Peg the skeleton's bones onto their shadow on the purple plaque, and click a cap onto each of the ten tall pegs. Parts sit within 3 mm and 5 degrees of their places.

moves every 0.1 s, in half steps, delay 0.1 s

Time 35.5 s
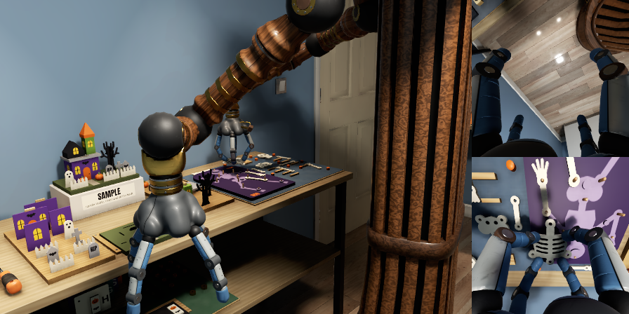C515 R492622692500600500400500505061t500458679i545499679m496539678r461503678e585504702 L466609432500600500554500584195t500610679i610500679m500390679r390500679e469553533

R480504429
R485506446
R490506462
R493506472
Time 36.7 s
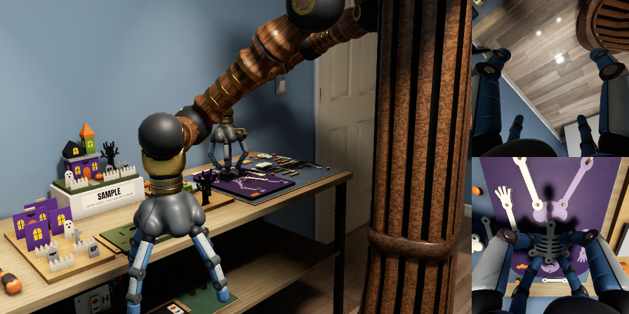C515 R487624677500600499400500505056t500461679i538500679m500537678r462500679e579507699 L466609432500600500554500584195t500610679i610500679m500390679r390500679e469553533

R505474510502500501500t500492500i509500500m500510500r491500500
R506472513m500508500
R507476509
R504482506t500498500
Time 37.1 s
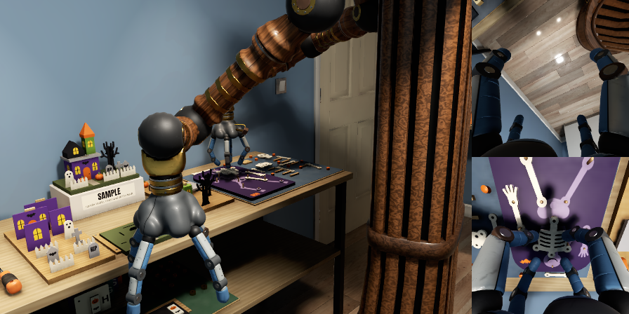C515 R488619679500600500400500505073t500454679i546500679m500546679r454500679e581504701 L466609432500600500554500584195t500610679i610500679m500390679r390500679e469553533

R503488503
hold
R502498501
hold
hold
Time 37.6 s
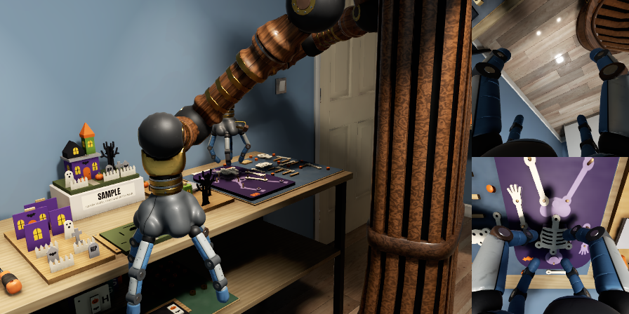C515 R489618680500600500400500505074t500453679i547500679m500547679r453500679e581503701 L466609432500600500554500584195t500610679i610500679m500390679r390500679e469553533

hold
R497506490502504501500t500494500i506500500m500506500r494500500
R493516483502510501500t500493500i507500500m500508500r492500500
R495524483t500494500e478516490
R498526493500504500500
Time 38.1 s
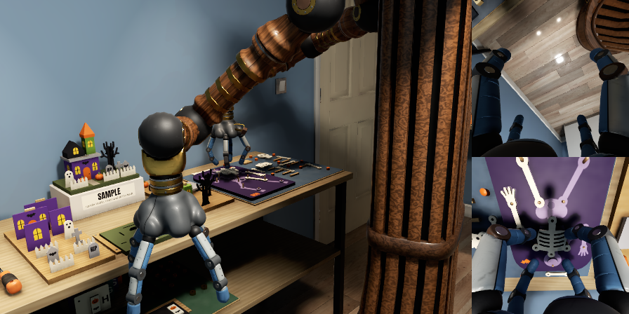C515 R487621678500600500400500510087t500446679i553500679m500553679r447500679e579506700 L466609432500600500554500584195t500610679i610500679m500390679r390500679e469553533

R501526498r499500500
R503524499
R503516499
R501508498
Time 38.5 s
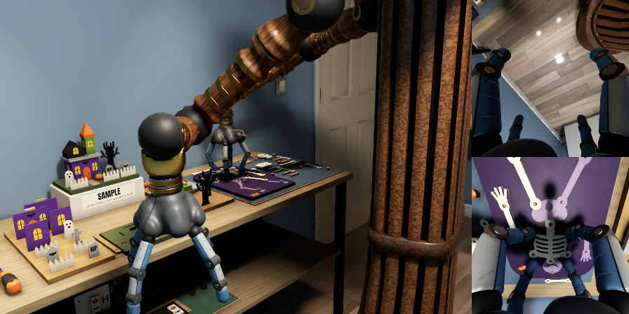C515 R487627678500600500401500510089t500446679i554500679m500554679r446500679e578509699 L466609432500600500554500584195t500610679i610500679m500390679r390500679e469553533

R501502498
hold
Rt500503500i497500500m500497500r503500500
Rt500508500i492500500m500492500r509500500
Rt500512500i488500500m500488500r512500500
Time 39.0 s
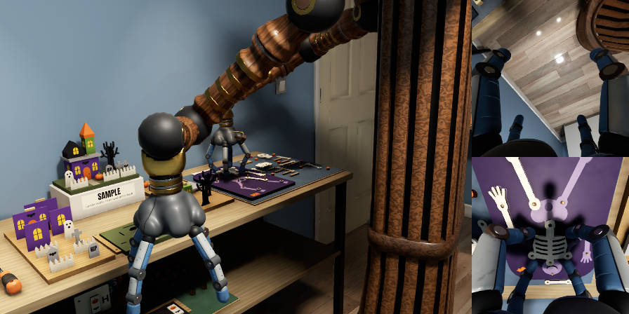C515 R487627678500600500401500510086t500447679i553500679m500553679r447500679e578509699 L466609432500600500554500584195t500610679i610500679m500390679r390500679e469553533

Rt500508500i488500500m500488500r512500500
Rt500502499i497500499m501499499r501499499
Rt500504497i493500496m502499498r502498498
Rm503500499
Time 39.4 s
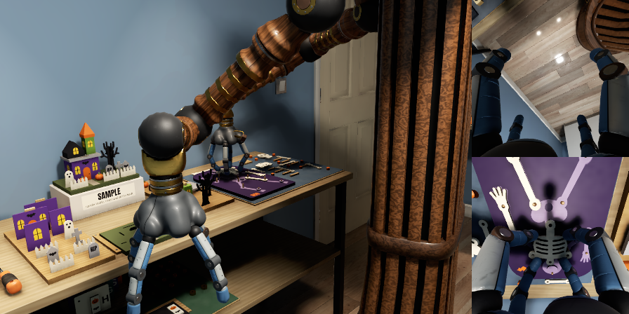C515 R487627677500600500401500510072t500453679i547500679m499544678r456501679e578509699 L466609432500600500554500584195t500610679i610500679m500390679r390500679e469553533

Rt500506499i492500498m501494499r506499498
Rt500505500i492500499m501493499r507499499
Rt500505500i492500499m501493498r508499498
Rt500504499i491500498m501493498r509499498
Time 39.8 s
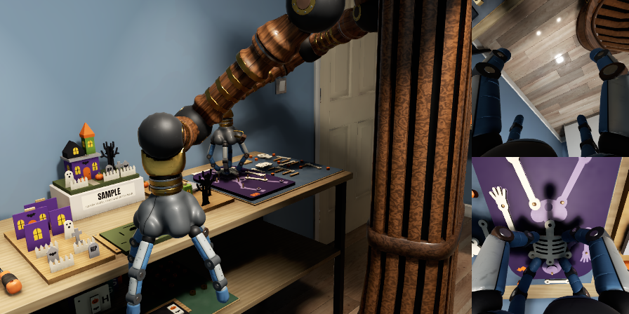C515 R487626678500600500401500510064t500458677i544500678m499542678r457501678e578509699 L466609432500600500554500584195t500610679i610500679m500390679r390500679e469553533

R503502499i490500497m501492497r510499497
R503492499
R503480499
R503474497502496501500
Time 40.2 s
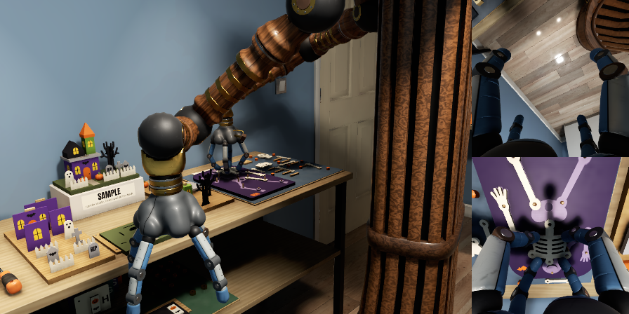C515 R487625678500600500401500510064t500457678i544499678m498541677r459502678e579508699 L466609432500600500554500584195t500610679i610500679m500390679r390500679e469553533

R505478493500492500500
R505496493500494500500
R504512495500496500500e491502497
R503514497e487504495
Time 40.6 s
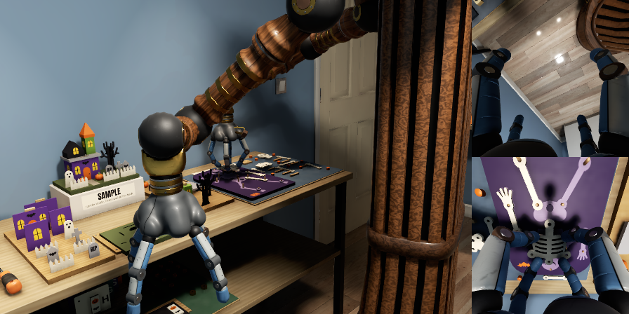C515 R488624677500600500400500506064t500457678i544499678m497540677r460502678e579507699 L466609432500600500554500584195t500610679i610500679m500390679r390500679e469553533

R500508500e493508495
hold
hold
R503498499
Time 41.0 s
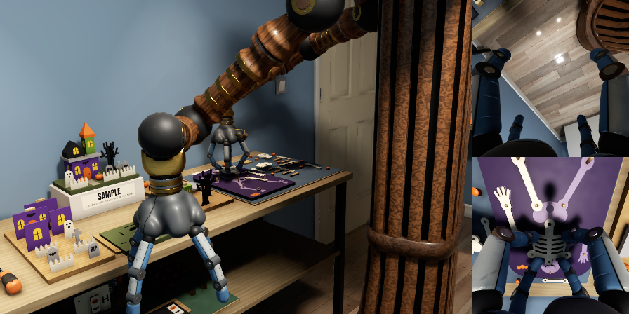C515 R488625677500600500400500506064t500457678i544499678m497540677r460502678e578507699 L466609432500600500554500584195t500610679i610500679m500390679r390500679e469553533

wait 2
R499502497499498497500
R496508499497496497500
R498512499
R501514498
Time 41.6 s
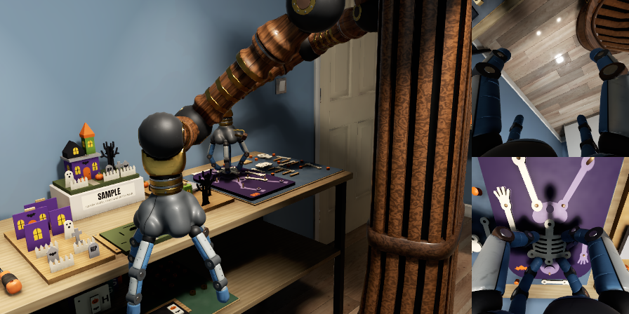C515 R487626677502600499400502504064t500457678i544499678m497540677r460502678e577509698 L466609432500600500554500584195t500610679i610500679m500390679r390500679e469553533

R503514499
R503514499
R503510499
R501506498
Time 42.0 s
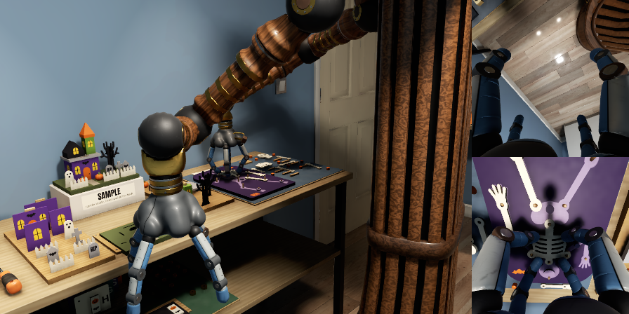C515 R487630676502600499400502504064t500457678i544499678m497540677r460502678e577511698 L466609432500600500554500584195t500610679i610500679m500390679r390500679e469553533

hold
R503500499
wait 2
Rt500506498i490501497r507498497
Rt500503499i494501498m503498499r503498498
Rt500497500i502501500m503505501r495498500
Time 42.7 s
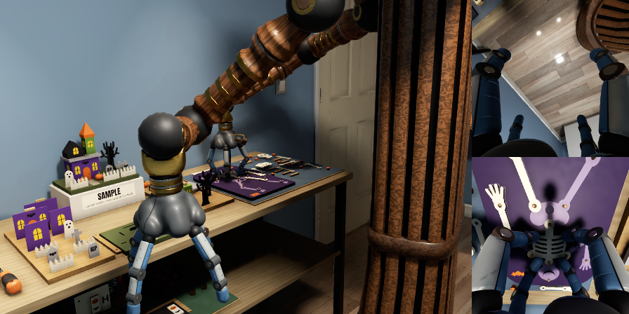C515 R487631676502600499400502504064t500457678i544499678m498540677r459502678e577511697 L466609432500600500554500584195t500610679i610500679m500390679r390500679e469553533

Rt500493501i507501501m502510502r490498501
Rt500492501i508501501m502511502r489498502
Ri506500501m502509501r493500501
Rt500498500m501503500
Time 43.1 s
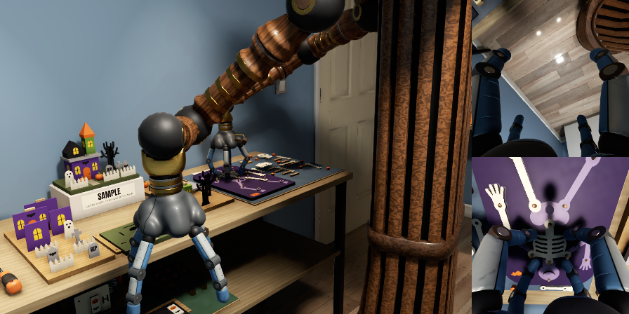C515 R487631676502600499400502504083t500449679i551500679m500552679r449500679e577511698 L466609432500600500554500584195t500610679i610500679m500390679r390500679e469553533

hold
R502496501t500503500i497500500m500497500r503500500
R502482501t500508500i492500500m500492500r508500500
R504466506t500512500i488500500m500488500r512500500e498480506
R520460533t500511500i489500500m500488500r511500500e516470514
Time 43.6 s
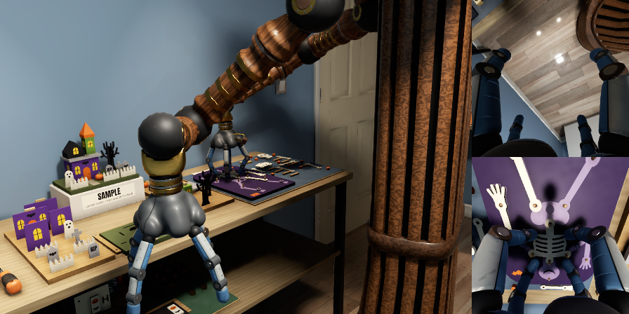C515 R487628677502600499400502504073t500454679i546500679m500547679r454500679e577509698 L466609432500600500554500584195t500610679i610500679m500390679r390500679e469553533

R536462566t500503499i495500499m500496499r504500499e540474518
R550472592t500501500i498500500m500499500r501500500e555480519
R558484607t500501500i498500500m500498500r501500500e558486516
R562494613500502500500t500505499i494500498m500493498r506500498e559494512
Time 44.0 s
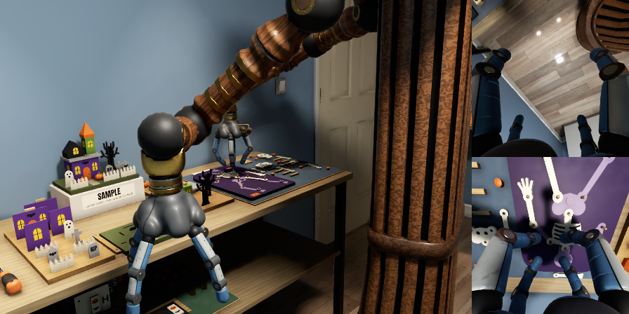C515 R497621696502600499400502504058t500461679i539500679m500540679r461500679e589503703 L466609432500600500554500584195t500610679i610500679m500390679r390500679e469553533

R561498615502502501500t500499500i499500500m499500500r500499500e556496509
R560500612t500502499i496500499m500497499r504500499e547500506
R560498612t500499501i501500501m500501501r499500501e541500504
R560498612502502501500t500501500i499500500m500498500r501500500e535504502
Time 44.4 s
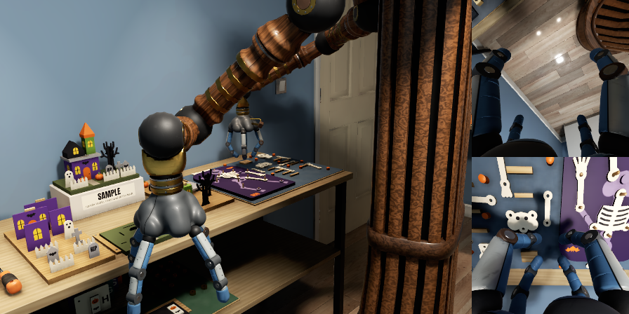C515 R509621718501600499400501505053t500463678i535500678m500536678r464500678e601502705 L466609432500600500554500584195t500610679i610500679m500390679r390500679e469553533

R560500612t500504499i494500498m500494498r505500498e525508500
R555504602t500500501i502500501m500501501r499500501e518510498
R549506589t500499501i503500501e508514496
R540504572502502501500e503514497
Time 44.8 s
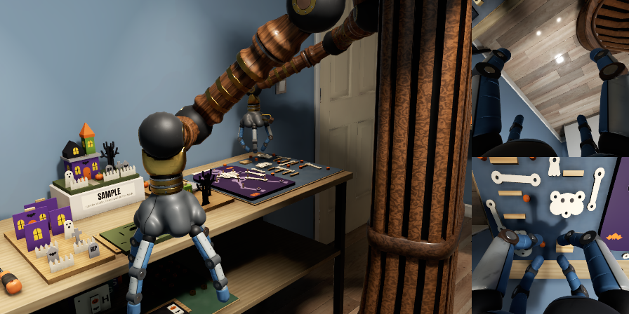C515 R521622741501600499400501505050t500465679i534500678m500534678r465500678e607504704 L466609432500600500554500584195t500610679i610500679m500390679r390500679e469553533

R531504556e497512497
R522504540
R514502526
R508502513502500501500
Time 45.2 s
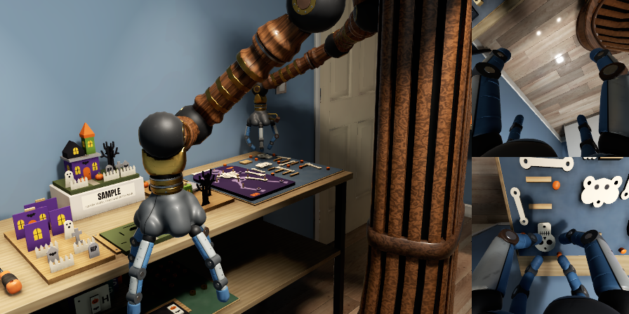C515 R528624753500600499400500506054t500463679i537500679m500537679r463500679e607507704 L466609432500600500554500584195t500610679i610500679m500390679r390500679e469553533

R504502506
hold
R501498498
hold
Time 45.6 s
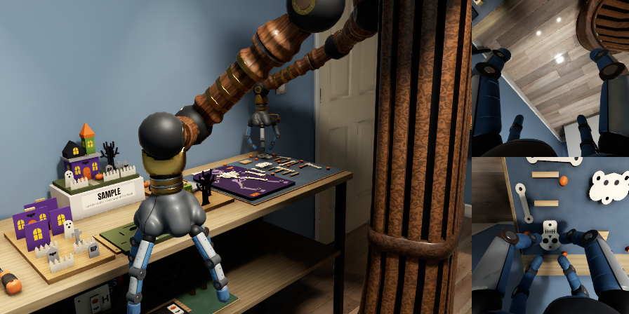C515 R528624755500600500400500506054t500463679i537500679m500537679r463500679e607507704 L466609432500600500554500584195t500610679i610500679m500390679r390500679e469553533

R501498496
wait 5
R499496497
hold
hold
R501496496
hold
R501498498
